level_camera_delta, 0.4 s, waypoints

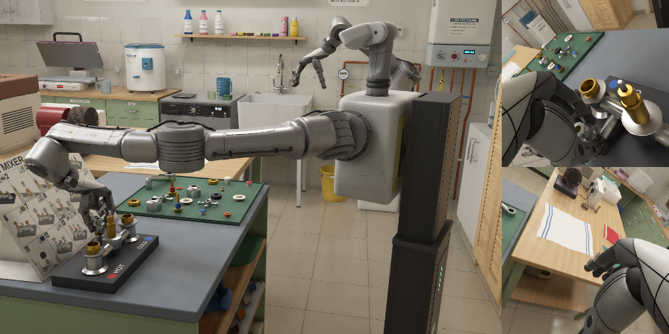R 230 227 1919, 0 100 0, -86 0 52, 104, tips 9 -10 133, 25 112 135, 7 113 135, -11 113 131. L -391 515 1186, 4 100 1, -61 3 -79, 22, tips 15 -31 134, 26 -68 135, 6 -72 135, -11 -47 60. Base. Camera 1464, 0 28 96, 100 -2 0

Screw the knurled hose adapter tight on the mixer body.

R501500499500500500500 L500500502500507500503t500501500i500498500m500498500r500500500 B500500500
